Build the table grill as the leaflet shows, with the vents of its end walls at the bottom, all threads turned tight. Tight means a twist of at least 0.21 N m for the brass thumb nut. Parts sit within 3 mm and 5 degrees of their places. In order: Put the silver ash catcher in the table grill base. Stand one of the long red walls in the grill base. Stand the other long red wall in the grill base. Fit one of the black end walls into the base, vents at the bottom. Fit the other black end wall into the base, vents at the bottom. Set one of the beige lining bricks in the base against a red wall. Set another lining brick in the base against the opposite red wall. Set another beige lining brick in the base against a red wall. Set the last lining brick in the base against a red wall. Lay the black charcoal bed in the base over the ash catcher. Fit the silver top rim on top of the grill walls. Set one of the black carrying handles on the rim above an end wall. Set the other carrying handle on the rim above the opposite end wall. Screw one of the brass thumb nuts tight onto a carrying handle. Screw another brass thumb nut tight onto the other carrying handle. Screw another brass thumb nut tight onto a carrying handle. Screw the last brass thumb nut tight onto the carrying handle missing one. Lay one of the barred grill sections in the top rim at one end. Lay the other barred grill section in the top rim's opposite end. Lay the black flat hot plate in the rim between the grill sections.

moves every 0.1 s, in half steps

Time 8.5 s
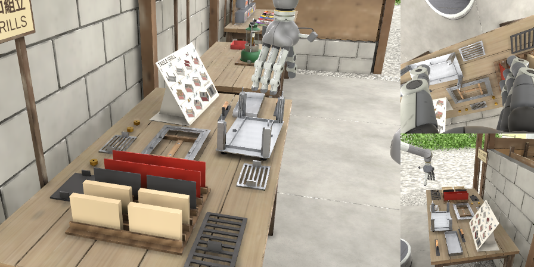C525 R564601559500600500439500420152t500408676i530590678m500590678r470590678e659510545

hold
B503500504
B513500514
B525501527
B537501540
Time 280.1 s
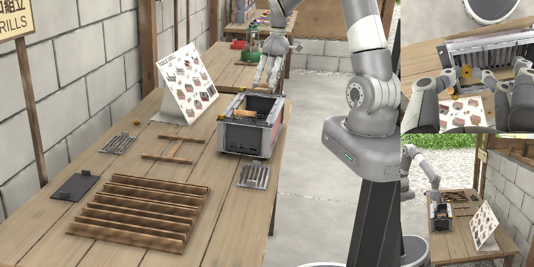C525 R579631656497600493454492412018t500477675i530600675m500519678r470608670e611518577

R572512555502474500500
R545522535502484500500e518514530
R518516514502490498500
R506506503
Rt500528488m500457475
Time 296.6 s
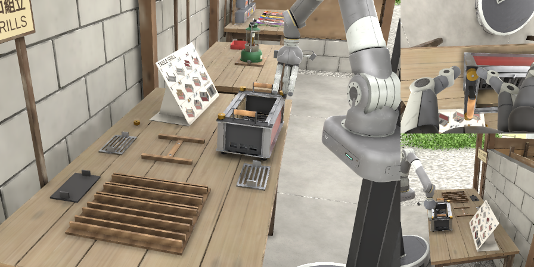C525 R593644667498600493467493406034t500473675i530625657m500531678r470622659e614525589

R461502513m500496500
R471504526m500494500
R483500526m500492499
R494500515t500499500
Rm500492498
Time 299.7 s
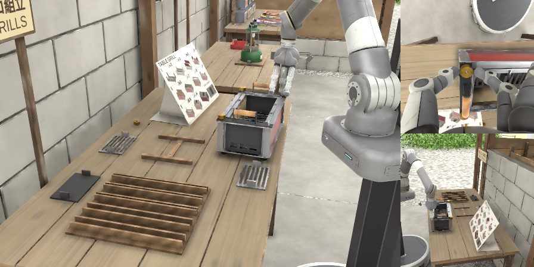C525 R590645664496599489467488406031t500471675i530625657m500526678r470622659e613525590

hold
Rt500505500m500495500r500503497
Rt500510500
Rt500506500m500495500
Rt500498500m500495500r500503497
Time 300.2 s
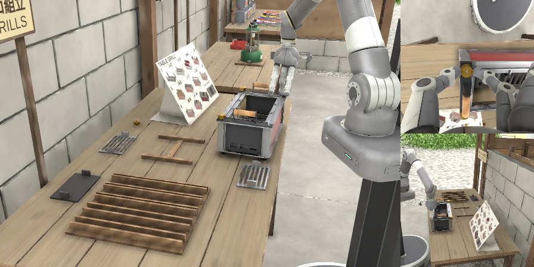C525 R590645665496599489467488406025t500475676i530625657m500523678r470621660e613526590

Rt500507497i500499501m500489496r500502498
Rt500519492i500496504m500473488r500499500
Rt500530487i500492507m500462479r500496503
Rt500530486i500491507m500460478r500494505
Rt500529487i500492507r500495504
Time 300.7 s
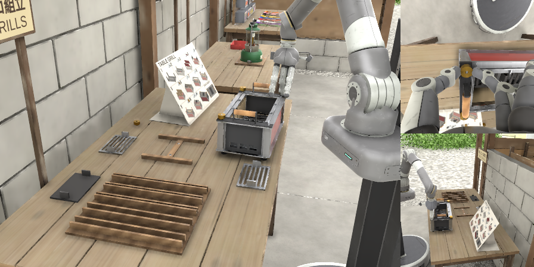C525 R590645665496599489467488406021t500475675i530618663m500520677r470614666e613526590

Ri500492506r500496503
R500498498498504500500i500492505
R500498498498518500500i500492505r500497502
R500498498500530500500
R500498498500534500500i500493504
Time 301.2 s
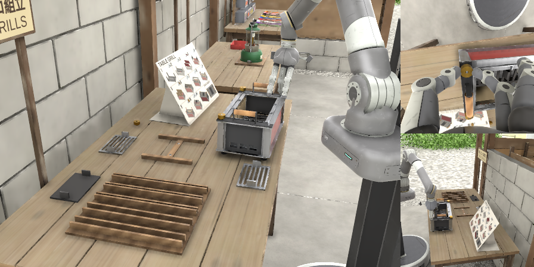C525 R590645665495599489456488411020t500476675i530606671m500519677r470608670e613525590

R500498498500534500500
R502498498500536500500i500495503r500499501
R501498496500536500500
R500498498500536500500
R500498498500536500500
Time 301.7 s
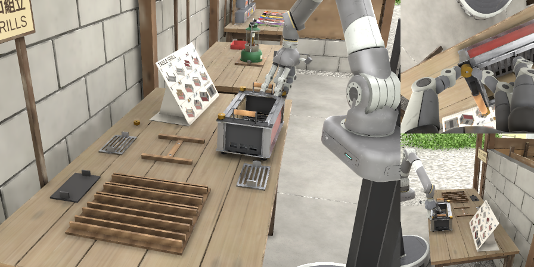C525 R590645665492599492430488430019t500477675i530600675m500519677r470607671e612524588

R500498498500536502500
R500498498500536502500
R498498498500536500500
R498498498498532500500
R498498498498518500500
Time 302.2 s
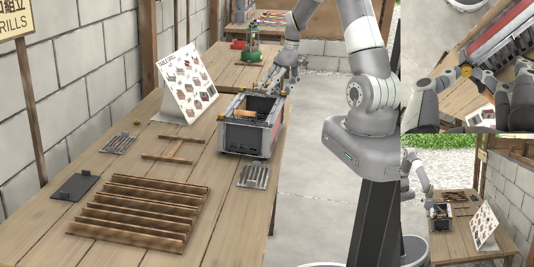C525 R590645665489599495411488456019t500477675i530600675m500519677r470606672e611523586

R498498498500506500500
hold
hold
R498498498500518500500
R498498498500530500500
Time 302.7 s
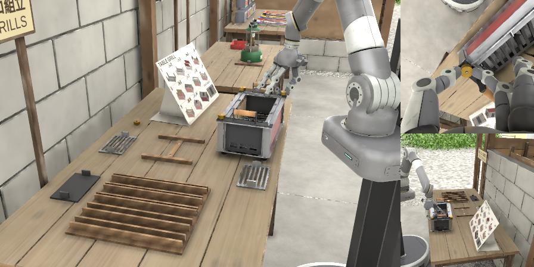C525 R590645665489599496408488462019t500477675i530600675m500519677r470606672e610523586

R498498498500522502500
R498498498498510502500
hold
R498498498500502500500
hold
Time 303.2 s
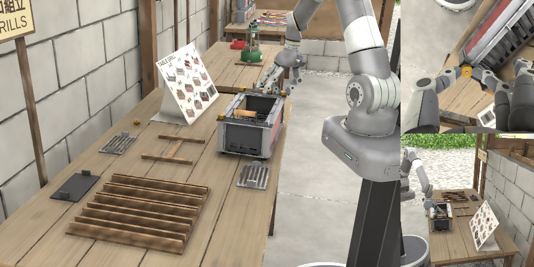C525 R590645665488599497405488471019t500477675i530600675m500519677r470606672e610523585

hold
R498498498500514500500
R498498498500522500500
R498498498500516500500
hold
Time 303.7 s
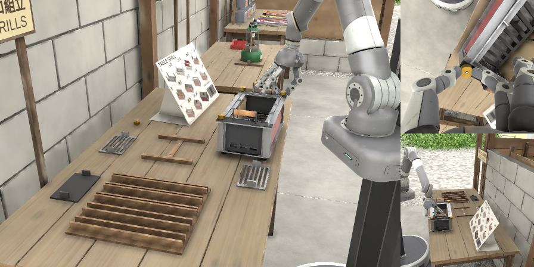C525 R590645665489599498403489480019t500477675i530600675m500519677r470606672e609522584

R498498498498504502500
hold
hold
R496498499500502500500t500521492m500469485
Rt500507498m500489496r500501500
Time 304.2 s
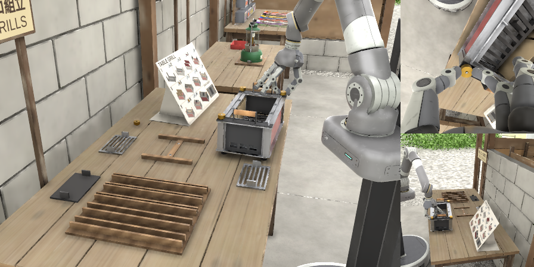C525 R590645665488599498403488480019t500476675i530600675m500519677r470606672e609522584

Rt500499500m500501500
Rt500498500m500502500
Rt500498500m500503500r500500501
Rt500497500m500504500r500498502
R500500498r500499501
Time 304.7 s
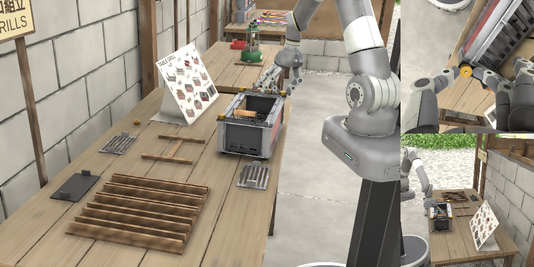C525 R590645665488599498403488481027t500472675i530600675m500523678r470605672e609522584

Rt500498499
hold
hold
Rt500501500i500509494m500502500r500508494
Rt500500501i500514491m500503500r500511492
Ri500519487r500516488
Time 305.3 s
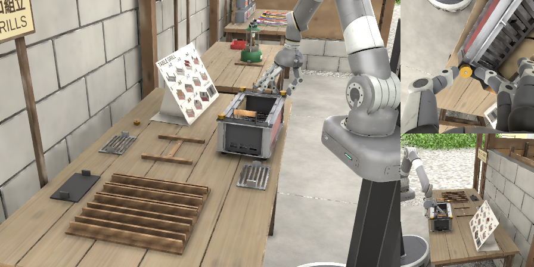C525 R590645665488599498403488481033t500471675i530610668m500527678r470609670e609522584

Rt500499501i500515489r500515488
Ri500511492r500510492
R500500500500494500500i500507494r500509492
R500500500500462500500t500503499i500502498m500495499r500507494
R500500500500426500500t500501500i500502498m500501500r500507494
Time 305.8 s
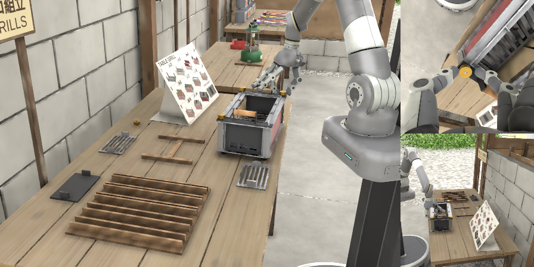C525 R590645664489599495408488462031t500471675i530623658m500526677r470620662e610523585

R500500502500412500500t500503499i500499500m500496499r500505496
R500500502500410500500t500500501i500501499m500502501r500505496
R500500500500410500500
R500500500500416500500
R500498500500448500500
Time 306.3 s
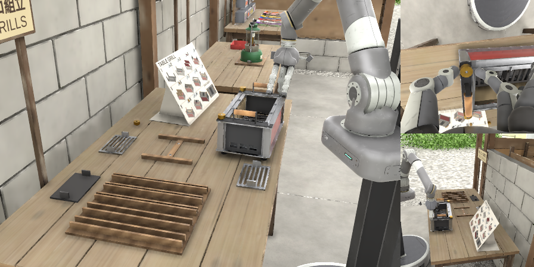C525 R590645665495599489465488407033t500471676i530624657m500527678r470623658e613525590

hold
hold
hold
R498500500500500500500t500506500m500495500
hold
R500500500t500506500m500495500
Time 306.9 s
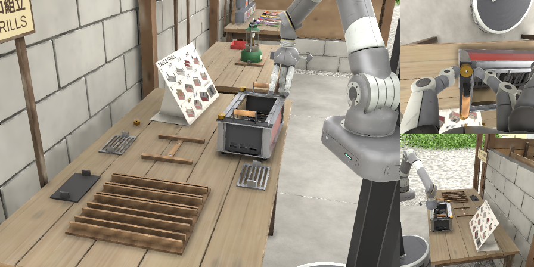C525 R590645665496599489468488406027t500474677i530624657m500524678r470623658e613526590

Rt500501499m500495500
Rt500500499m500495500
Rt500508497i500499501m500492497r500501499
Rt500520493i500495504m500477490r500498502
Rt500530487i500493506m500463480r500494505
Rt500531486i500492506m500460477r500491507
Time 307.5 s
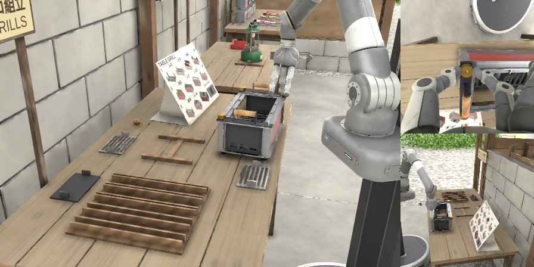C525 R590645665496599489468488406020t500476676i530620660m500519678r470620661e613526590

Ri500492506r500491507
R500498498500508500500i500492506r500494504
R500498498500522500500i500492505r500497502
R500498498500532500500i500492505m500460478
R500498498500536500500i500492505
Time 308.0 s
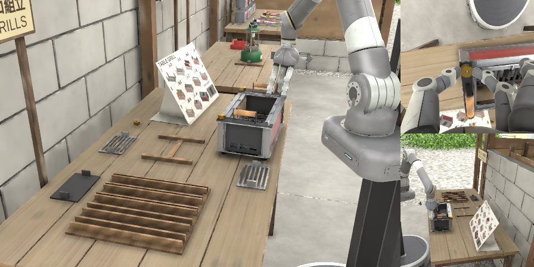C525 R590645665494599490455488412019t500477675i530608669m500519677r470606672e613525590

R500498498500530500500t500529487i500492505
Ri500492504
Ri500491504r500502499
hold
hold
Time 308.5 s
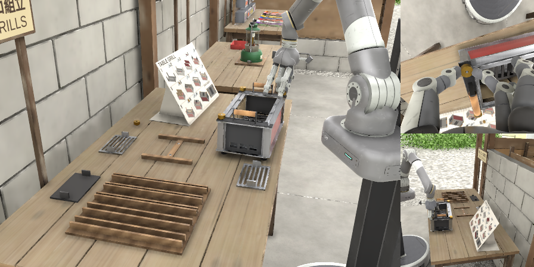C525 R590645665493599490444488418019t500477675i530596675m500519677r470607671e612525589

R500498498498520500500
R500498498498534500500
R500498498500524500500
hold
hold
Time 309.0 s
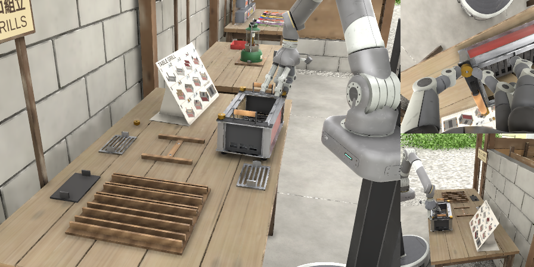C525 R590645665492599491433488427019t500477676i530595676m500520678r470608671e612525588

Rt500522491m500469485
Rt500508497m500489496
Rt500499500m500501500
Rt500498500m500502500
Rt500497500m500503500
R500500498t500497500m500503500
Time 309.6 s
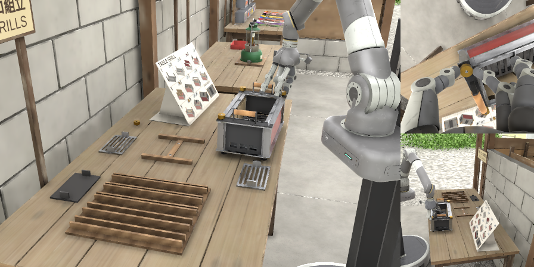C525 R590645665492599491432488427026t500473676i530595676m500523678r470608671e612524588

Rt500495500i500513493m500506500r500508494
Rt500495500i500520489
Rt500497500r500509493
Rt500499500i500516489r500510492
Rt500501500i500511492r500509492
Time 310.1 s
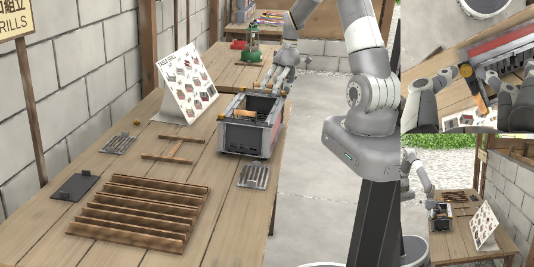C525 R590645665492599491432488428036t500469676i530618662m500528678r470620661e612524588

Ri500509493
hold
Rr500502498
hold
R500496500
R500478500
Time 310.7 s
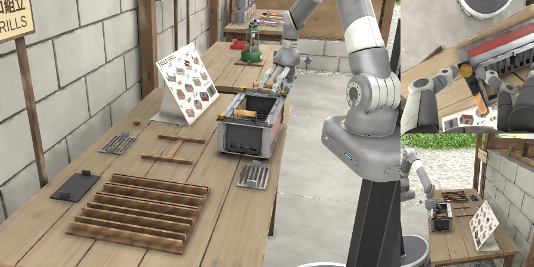C525 R590645665492599491432488428035t500469676i530624658m500528678r470624657e612524588

R500454500
R500430498
R500418500
R500428500
R500446500
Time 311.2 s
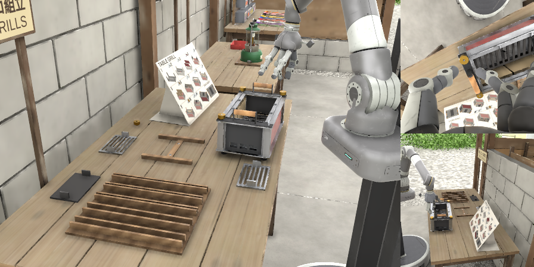C525 R590627665492599492432488427035t500470676i530624657m500528678r470624657e614520581

R500472500
hold
hold
hold
B501500500
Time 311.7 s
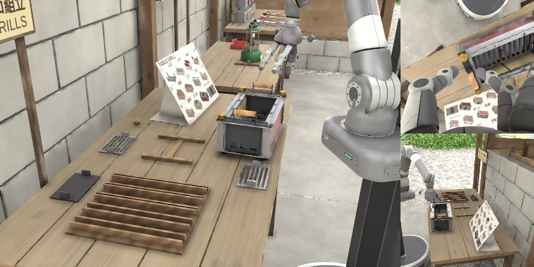C525 R590624665492599491432488428035t500470676i530624657m500528678r470624657e614519580

B507500495
B518500487
B531500481
B543500479
R496500499 B551500471
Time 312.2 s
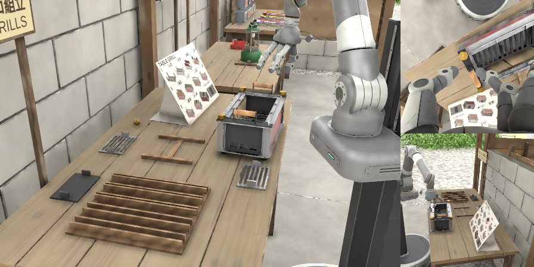C525 R588624666491599492427488433035t500470676i530624657m500528678r470624657e605519580

R500500500 B557499465
B561499461
B561499460
B558499460
B552500463
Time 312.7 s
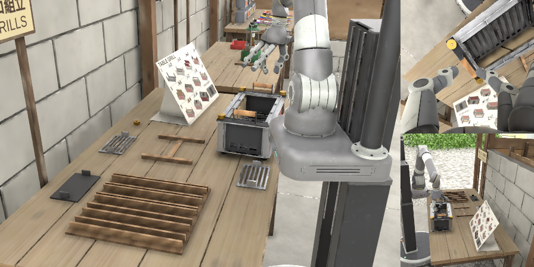C525 R576624669490599493417488445035t500470676i530624657m500528678r470624657e580519581

B543500469
B533500475
B521501484
R502498500
hold
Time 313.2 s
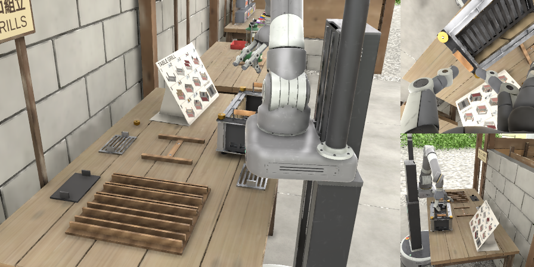C525 R570624671490599494413488452035t500470676i530624657m500528678r470624657e567519583

hold
hold
hold
hold
hold
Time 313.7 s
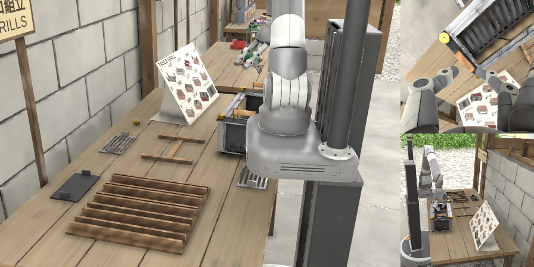C525 R571623671490599494413488452035t500470676i530624657m500528678r470624657e568519583

hold
hold
R480488499t500498500m500502500 B500500500
R455478498
R419484496t500498500m500502500
